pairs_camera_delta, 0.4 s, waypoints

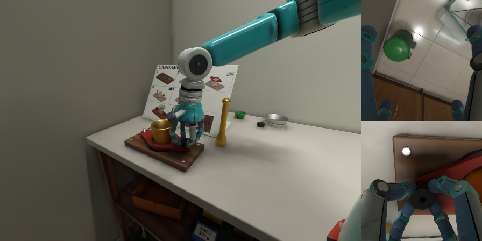R 16 61 405, -6 91 42, -28 -42 86, 25, tips 0 -18 122, 19 0 123, 0 20 123, -20 0 123. L -422 -15 -99, 0 92 39, 77 -24 59, 126, tips 0 73 123, 73 0 123, 0 -73 123, -73 0 123. Base. Head -40 23. Camera 268, 0 -92 -39

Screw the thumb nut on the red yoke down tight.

R: position x=+0 y=-1 z=+0 rotation rx=-3.6 ry=+46.1 rz=+21.5 grip=-15 thumb thumb_x=+0 thumb_y=+10 thumb_z=-4 index index_x=-19 index_y=+1 index_z=-9 middle middle_x=+0 middle_y=-18 middle_z=-10 ring ring_x=+17 ring_y=+1 ring_z=-8 | L: position x=+0 y=+0 z=+0 | base forward=+0 left=+0 turn_left=+0.0
